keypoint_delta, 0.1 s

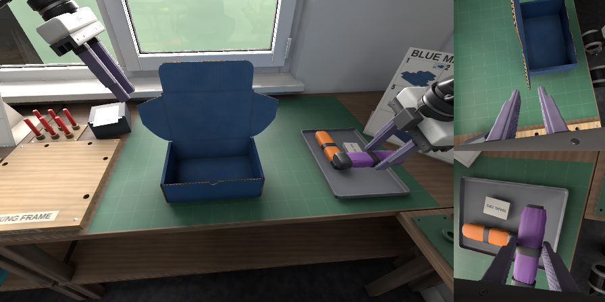R 380 359 360, -2 97 24, 7 24 -97, 46. L -244 228 447, 36 93 2, 8 -1 -100, 32. Base. Head -5 43. Camera 1229, 0 69 73, 100 0 0

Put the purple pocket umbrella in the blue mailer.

R437493495502501494502499506 L499501500500499500500499500 B500500500
